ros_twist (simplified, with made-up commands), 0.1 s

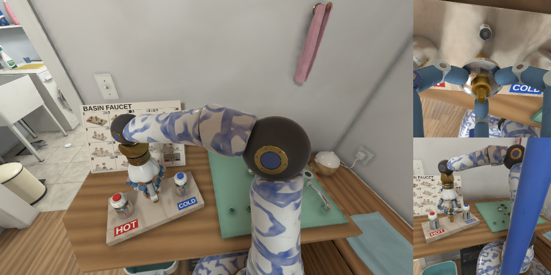R 354 281 98, -1 -1 -100, -14 -99 2, 36, tips 0 -26 132, 21 13 132, -24 13 133. Base. Camera 25 139 570, 77 -11 -62, -14 -99 0

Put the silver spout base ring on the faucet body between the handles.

twist: {linear: {x: 0.000, y: 0.002, z: -0.129}, angular: {x: 0.00, y: 0.00, z: 0.00}}
gripper: {position: 0.021}
thumb: {thumb_x: 0.000, thumb_y: 0.000, thumb_z: 0.000}
index: {index_x: 0.000, index_y: 0.000, index_z: 0.000}
middle: {middle_x: 0.000, middle_y: 0.000, middle_z: 0.000}
cmd_vel: {linear: {x: 0.000, y: 0.000}, angular: {z: 0.00}}
